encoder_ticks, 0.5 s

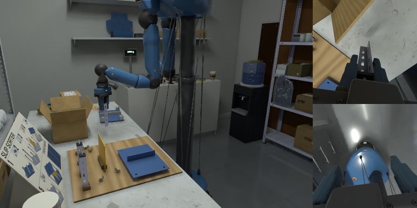R joints 52 -9 121 0 -112 0, 260 -443 187, 0 0 -100, -78 -62 0, 94. L joints 39 -10 122 -1 -112 -52, 297 393 186, -1 1 -100, -23 -97 -1, 28. Torso joints 774. Base. Camera -403 1467 573, 31 -91 -28, -95 -33 0
2634,1948,3427,2047,771,2048,94,2492,1932,3438,2042,774,1452,28,774,0,0,2048

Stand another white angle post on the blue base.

2635,1948,3426,2047,771,2047,94,2182,1919,3439,2050,783,1922,0,774,0,0,2048
